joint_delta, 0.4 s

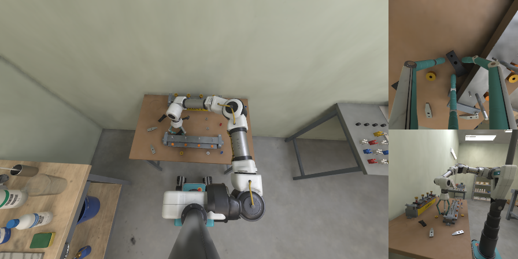R joints 100 2 -121 76 -73 63 77, 501 124 12, 0 0 -100, -99 15 0, 51, tips 0 -31 200, 28 16 200, -28 16 199. Torso joints 376. Base. Camera 59 -2 1029, 41 1 -91, 2 -100 0

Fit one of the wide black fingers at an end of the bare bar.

R500500500500499499500484t500511500i493496500m507496500 B500500500
